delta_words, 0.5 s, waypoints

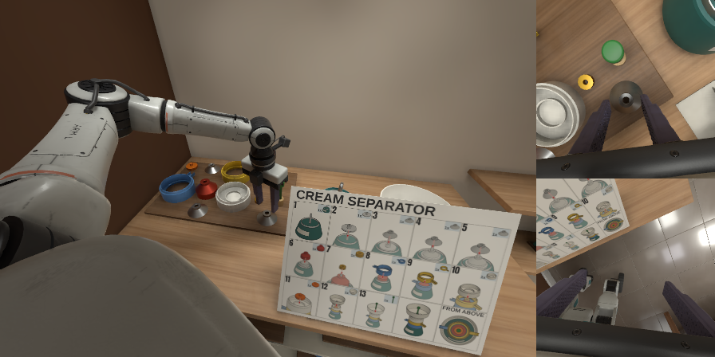R 361 245 22, 0 100 -1, 73 0 -69, 128. L -3 460 458, 6 100 8, 79 0 -61, 50. Base. Head 43 38. Camera 538, 0 61 79, 100 0 0

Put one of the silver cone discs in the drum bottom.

L down 29 away 1 tipright 1 B500500500 E500500
